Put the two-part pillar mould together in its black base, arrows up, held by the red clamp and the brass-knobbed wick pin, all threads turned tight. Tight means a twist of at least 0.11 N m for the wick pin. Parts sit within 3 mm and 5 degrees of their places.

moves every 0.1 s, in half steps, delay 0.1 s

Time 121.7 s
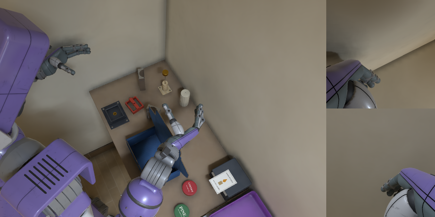C562 R516700355489491599594530513096t515488623i521606624m504606625r487607622e460747262 L426706406595484475474496404096t515512623i521394624m504394625r487393622e333751344

hold
B499497498
B497490493
B494482488
B491475483
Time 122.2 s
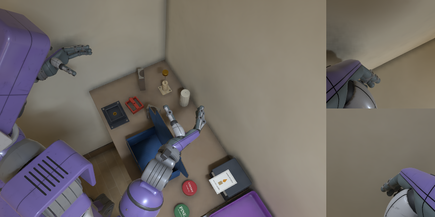C562 R517700352490491599595530512096t515488623i521606624m504606625r487607622e460747261 L428706404595484474473496404096t515512623i521394624m504394625r487393622e334751343

B490473482
B491475483
B494483489
B497492495
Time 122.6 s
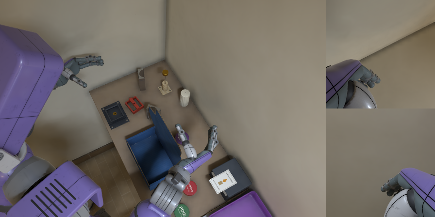C562 R526700336495491599595530508096t515488623i521606624m504606625r487607622e464747248 L440706392594484469468496405096t515512623i521394624m504394625r487393622e342751337

hold
B500500499
B500499498
B499497498
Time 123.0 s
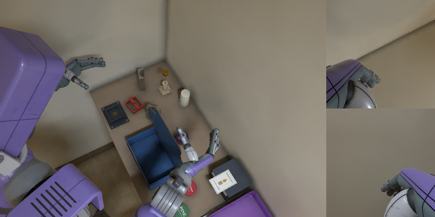C562 R526700335496491600595530507096t515488623i521606624m504606625r487607622e464747246 L441706392594484468467496406096t515512623i521394624m504394625r487393622e343751335

B499496498
B498495497
B498494496
B498493495
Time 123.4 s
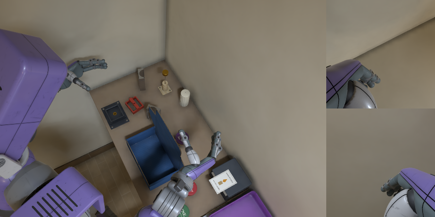C562 R528700332496491600595530506096t515488623i521606624m504606625r487607622e465747244 L442706390593484468467496406096t515512623i521394624m504394625r487393622e344751335

B498492495
B497492494
B497491494
B497491494
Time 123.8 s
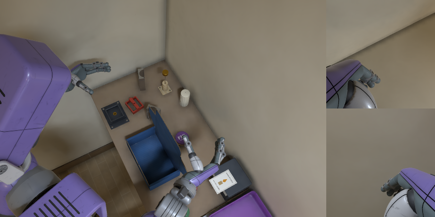C562 R530700327498491600595530505096t515488623i521606624m504606625r487607622e466747240 L446706386593484466465496406096t515512623i521394624m504394625r487393622e347751333

B497490494
B496490493
B496490493
B496490493
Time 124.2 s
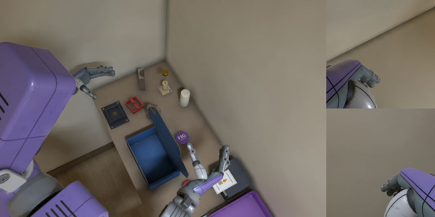C562 R533700321500491600595530503096t515488623i521606624m504606625r487607622e467747235 L450706381592484465464496407096t515512623i521394624m504394625r487393622e349751330

B496489493
B496489493
B497489492
B497489492
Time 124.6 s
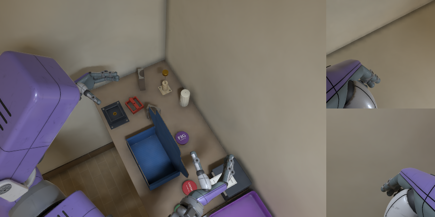C562 R536700314502491600595530501096t515488623i521606624m504606625r487607622e468747230 L454706376591484463462496408096t515512623i521394624m504394625r487393622e352751327

B496490493
B496490493
B496490493
B497490494
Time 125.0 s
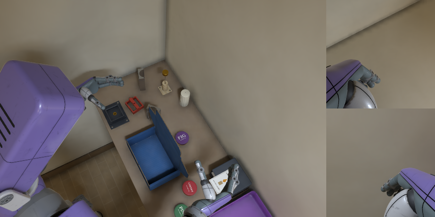C562 R538700307504491600595530499096t515488623i521606624m504606625r487607622e469747225 L457706371591484461460496409096t515512623i521394624m504394625r487393622e355751324

B497491494
B497492494
B497492494
B498492495
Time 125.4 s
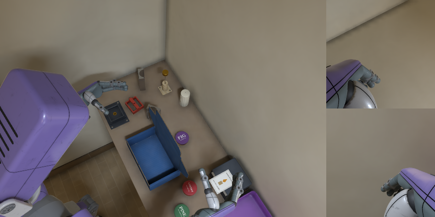C562 R540700302506491599595530497096t515488623i521606624m504606625r487607622e470747220 L461706367590484459458496409096t515512623i521394624m504394625r487393622e358751321

B498493496
B498495497
B498496497
B499496497
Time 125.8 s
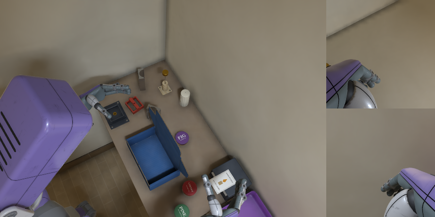C562 R542700298507491599595530496096t515488623i521606624m504606625r487607622e470747217 L463706364589484458457496410096t515512623i521394624m504394625r487393622e360751319

B499497498
B499498498
hold
hold
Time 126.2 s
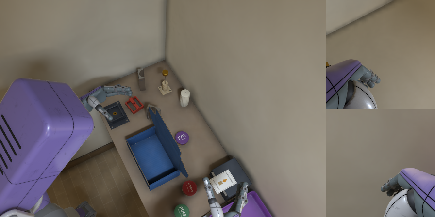C562 R543700296507491599595530496096t515488623i521606624m504606625r487607622e470747215 L464706362589484458457496410096t515512623i521394624m504394625r487393622e361751319

hold
hold
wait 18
Li501500500r500507501
Li502500500m501500500r500533498
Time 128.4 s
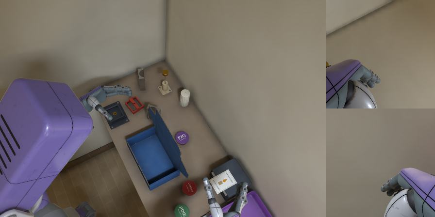C562 R543700296507491599595530496096t515488623i521606624m504606625r487607622e470747215 L464706362589484458457496410096t515512623i521394624m504394625r487393622e361751319

Lm502500500r502561474
Li502500500r502553453
Lr504527451
Lr501506475
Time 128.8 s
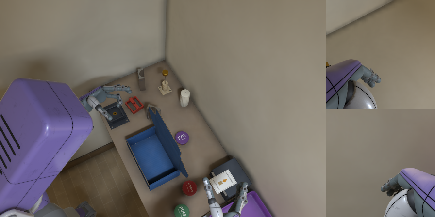C562 R543700296507491599595530496096t515488623i521606624m504606625r487607622e470747215 L464706362589484458457496410096t515512623i523395624m506394625r489454596e361751318

hold
Lr500500496
L501508502503498503500r500500496
L503524511508494510500
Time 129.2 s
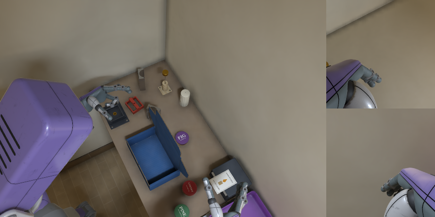C562 R543700296507491599595530496096t515488623i521606624m504606625r487607622e470747215 L464706362589484458457496410096t515512623i524395624m506394625r490460569e361751318

L507542527513488520500
L514552549519480532500
L519558571523476539500
L523560587523474545500
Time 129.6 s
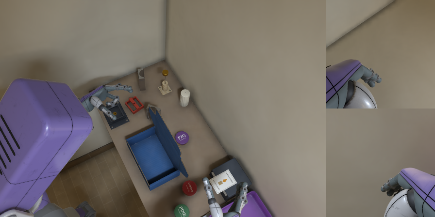C562 R542700296507491599595530496096t515488623i521606624m504606625r487607622e470747215 L466714368593500464464499407096t515512623i524395624m506394625r490460567e362751319

L525562595522472549500
L524560597522470551500
L522560599519470553500
L522560599515472554500
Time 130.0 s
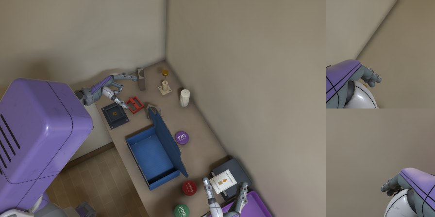C562 R542700296507491599595530496096t515488623i521606624m504606625r487607622e470747215 L471728388592535485482506402096t515512623i524395624m506394625r490460567e374753328

L523562603513472555500e566488565
L521562601511472554500e563480566
L521564603510470556500e564472572
L523564603508470558500
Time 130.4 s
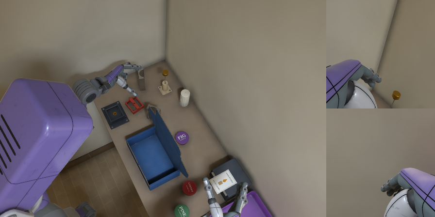C562 R543700296507491599595530496096t515488623i521606624m504606625r487607622e470747215 L475742409574567506497512401096t515512623i524395624m506394625r490460567e388751340

L522562599504472555500
L521558586501476550500
L518554565499478543500e569454545
L512544540497484534500e548460539
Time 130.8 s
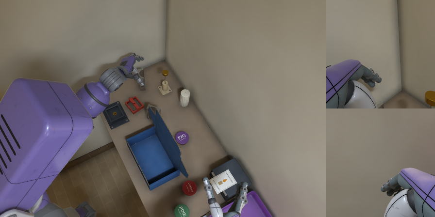C562 R543700296507491599595530496096t515488623i521606624m504606625r487607622e470747215 L478755429541589520511517402096t515512623i524395624m506394625r490460567e404743352

L507530520498490522500e523470529
L502516509499494510500e509486515
hold
L501502498500500500500
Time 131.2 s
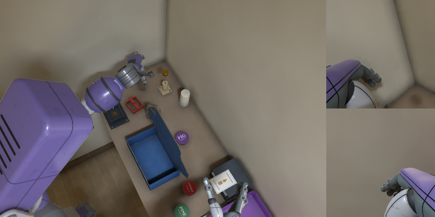C562 R543700296507491599595530496096t515488623i521606624m504606625r487607622e470747215 L479762435523595522517519403096t515512623i524395624m506394625r490460567e410736358

hold
hold
L489518503t500498501i500505501m500502500
L480538505500498500500t500493501i500511501m500508500
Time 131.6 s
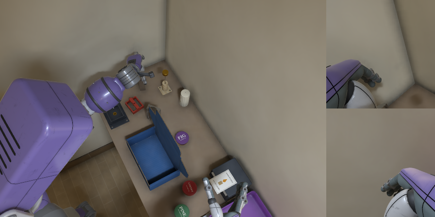C562 R543700296507491599595530496096t515488623i521606624m504606625r487607622e470747215 L479762435523595522516519403096t515512623i524395624m506394625r490460567e410737358

L480550505t500489501i500514501m500512500
L491544502t500488501i500512500m500512500
L498532499t500488500i500511500m500512500
L501522498t500488500i500511500m500512500
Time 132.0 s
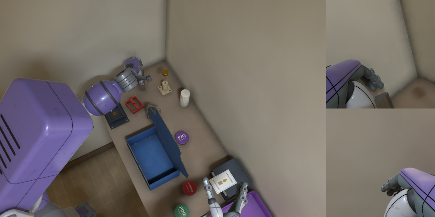C562 R542700296507491599595530496096t515488623i521606624m504606625r487607622e470747215 L476771436523595523517519403075t515499625i524412626m506407625r490460567e408739357

Lt500488500i500511500m500512500
Lt500488500i500512500m500512500
L500500500t499500500i500498500m500512500
Lt500494499i499503499m500502499r500500499
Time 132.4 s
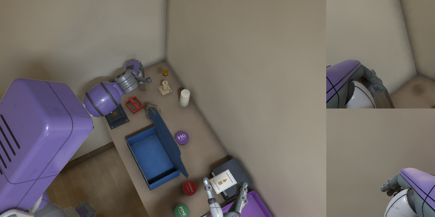C562 R542700296507491599595530496096t515488623i521606624m504606625r487607622e470747215 L476773436523595523517519403054t515490625i524421626m506421626r490460567e408739356

Lt501477497i498511498m500507497r500500497
Lt503462491i498518496m500514495
Lt503459490i498520496m500518495r500500497
Lt503459488i498523495m500520494r500500497
